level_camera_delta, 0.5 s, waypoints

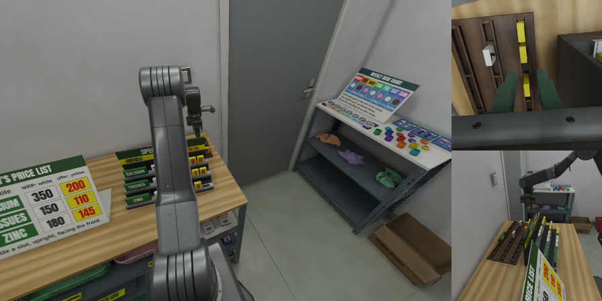R -149 574 769, 0 100 -1, 29 -1 -96, 26. Base. Camera 733, 0 66 75, 100 0 0

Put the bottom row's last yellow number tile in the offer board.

R500600506501500500500 B500500500
